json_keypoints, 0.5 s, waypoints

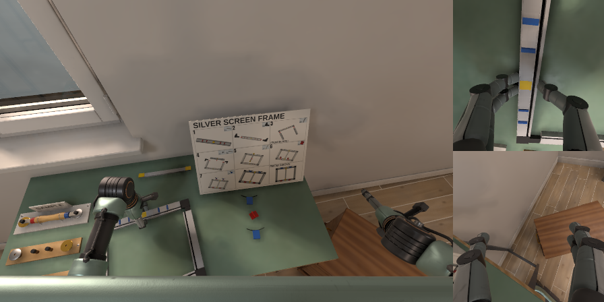R 336 -485 153, 50 -46 -73, -77 -63 -13, 126, tips 0 -75 146, 12 74 147, -12 74 147. L 365 302 17, 0 1 -100, -94 -35 0, 26, tips 0 22 145, 12 -21 147, -12 -22 147. Base. Head 0 56. Camera 123 -1 801, 56 0 -83, 0 -100 0
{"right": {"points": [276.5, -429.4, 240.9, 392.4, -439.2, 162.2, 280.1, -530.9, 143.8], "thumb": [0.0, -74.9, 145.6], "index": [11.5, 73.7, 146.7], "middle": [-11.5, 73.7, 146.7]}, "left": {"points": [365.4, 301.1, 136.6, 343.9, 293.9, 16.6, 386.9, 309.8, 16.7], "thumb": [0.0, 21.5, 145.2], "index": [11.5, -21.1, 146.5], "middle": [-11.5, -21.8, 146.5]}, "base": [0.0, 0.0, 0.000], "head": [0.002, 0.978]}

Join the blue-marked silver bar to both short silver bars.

{"right": {"points": [276.1, -428.6, 241.3, 392.1, -438.4, 162.7, 279.8, -530.1, 144.3], "index": [11.5, 73.6, 146.8], "middle": [-11.5, 73.6, 146.8]}, "left": {"points": [365.8, 302.6, 137.3, 340.9, 293.9, 17.6, 388.1, 310.2, 17.0], "thumb": [0.0, 24.5, 145.3], "index": [11.5, -23.9, 146.7], "middle": [-11.5, -24.6, 146.7]}, "base": [-0.5, -0.3, 0.000]}
